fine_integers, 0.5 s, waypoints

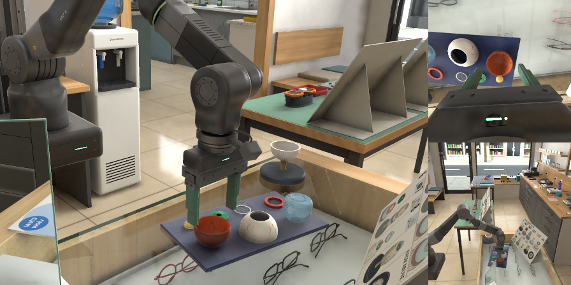R 689 61 878, -1 0 -100, 0 -100 0, 82. Camera 1195 -416 1264, -69 64 -35, 67 74 4
68931,6052,87778,31389,0,-79,8200

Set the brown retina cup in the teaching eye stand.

69047,6110,87470,31421,2,-11,8200
